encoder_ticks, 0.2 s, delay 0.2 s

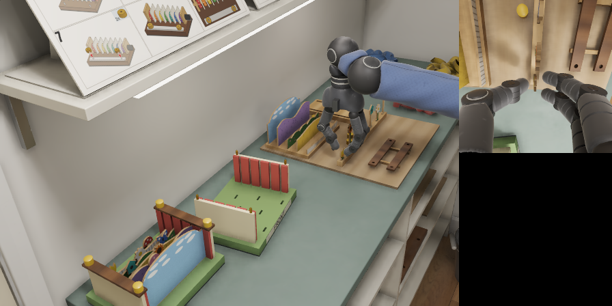R joints 9 22 30 86 40 -113 154, 562 -769 890, -3 4 -100, -69 72 5, 20, tips 0 -22 177, 15 20 178, -15 20 178. Torso joints 943. Base. Camera 1037 319 1595, -12 -84 -52, -98 19 -7
2155,2303,2395,3024,2498,762,3795,20,0,-22,177,15,20,178,-15,20,178,943,0,0,2048

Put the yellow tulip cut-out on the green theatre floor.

2157,2295,2399,3012,2501,779,3788,20,0,-22,177,15,20,178,-15,21,178,943,0,0,2048
